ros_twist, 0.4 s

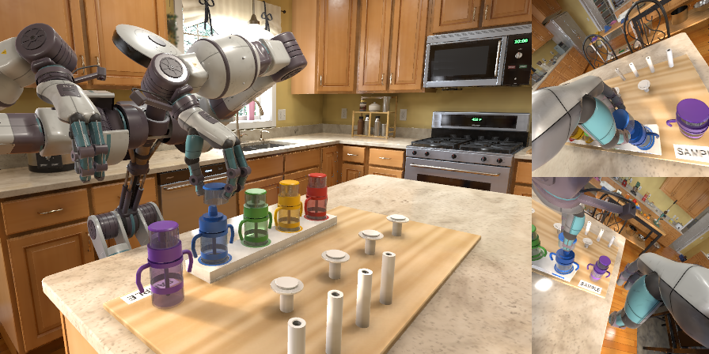R 509 -396 249, 0 0 -100, 99 -15 -1, 65, tips 21 15 154, 34 100 155, 9 101 155. L 658 -201 197, 0 1 -100, -90 -43 0, 42, tips 21 -26 153, 34 -89 154, 9 -89 154. Base. Camera 1218 -667 373, -65 73 -21, 74 67 0

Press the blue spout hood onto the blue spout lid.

right_twist: {linear: {x: 0.000, y: -0.001, z: 0.001}, angular: {x: 0.00, y: 0.00, z: 0.00}}
right_gripper: {position: 0.065}
right_thumb: {thumb_x: 0.000, thumb_y: 0.000, thumb_z: 0.000}
right_index: {index_x: 0.000, index_y: 0.000, index_z: 0.000}
right_middle: {middle_x: 0.000, middle_y: 0.000, middle_z: 0.000}
left_twist: {linear: {x: -0.004, y: -0.009, z: -0.007}, angular: {x: 0.00, y: 0.00, z: -0.01}}
left_gripper: {position: 0.028}
left_thumb: {thumb_x: 0.000, thumb_y: 0.000, thumb_z: 0.000}
left_index: {index_x: 0.000, index_y: 0.000, index_z: 0.000}
left_middle: {middle_x: 0.000, middle_y: 0.000, middle_z: 0.000}
cmd_vel: {linear: {x: 0.000, y: 0.000}, angular: {z: 0.000}}
